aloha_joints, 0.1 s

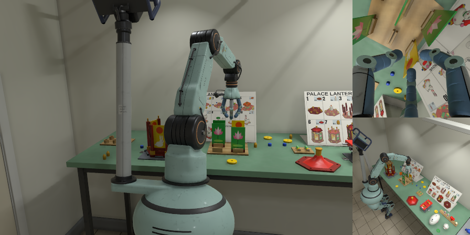R joints 15 20 84 3 67 -19, 496 -130 967, -2 1 -100, 100 5 -2, 34, tips 0 -25 147, 22 13 147, -21 13 147. Torso joints 178. Base. Camera -925 -195 1274, 95 24 -21, 24 -97 -4
[0.261, 0.352, 1.460, 0.054, 1.167, -0.333, 0.24, 0.000, -0.025, 0.147, 0.022, 0.013, 0.147, -0.021, 0.013, 0.147, 0.178, 0.000, 0.000, 0.000]

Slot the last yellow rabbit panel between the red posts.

[0.292, 0.403, 1.391, 0.059, 1.171, -0.369, 0.24, 0.000, -0.025, 0.147, 0.021, 0.013, 0.146, -0.022, 0.013, 0.147, 0.178, 0.000, 0.000, 0.000]
